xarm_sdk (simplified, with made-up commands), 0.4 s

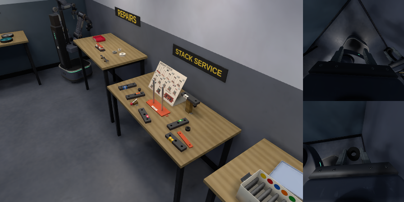R 400 -8 780, 24 67 -70, 94 -34 0, 39. L 341 240 942, 0 0 -100, 47 -88 0, 62. Base. Camera -1716 -3317 1897, 62 53 -58, 65 -76 0
right.set_servo_cartesian([400.3, -8.4, 779.8, -179.8, -45.3, 70.0])
right.set_gripper_position(303)
left.set_servo_cartesian([341.0, 239.8, 941.5, 179.9, 0.2, 28.3])
left.set_gripper_position(478)
base.move(0.0, 0.0, 0.0)

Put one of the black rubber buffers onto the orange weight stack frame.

right.set_servo_cartesian([399.8, -8.4, 819.0, -179.8, -45.3, 70.0])
right.set_gripper_position(289)
left.set_servo_cartesian([341.4, 239.5, 980.4, 179.9, 0.1, 28.3])
base.move(-0.1, -0.1, 0.0)
